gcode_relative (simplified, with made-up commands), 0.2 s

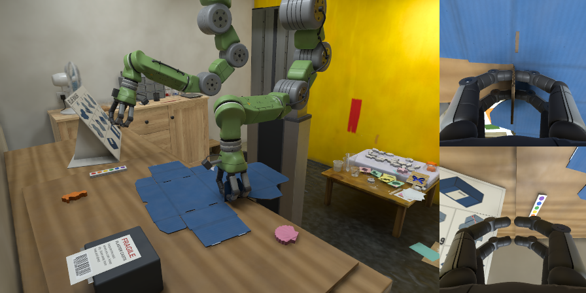R 498 -322 155, 42 -6 -91, 14 99 0, 4, tips 18 -10 130, 18 10 131, -18 10 131, -18 -10 131. L 432 209 19, 2 7 -100, -31 -95 -7, 0, tips 18 8 130, 18 -6 130, -18 -6 130, -18 8 131. Base. Camera 978 687 442, -68 -65 -34, -69 72 -2

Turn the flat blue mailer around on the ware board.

T2 G91 G1 X0.0 Y-0.3 Z14.0
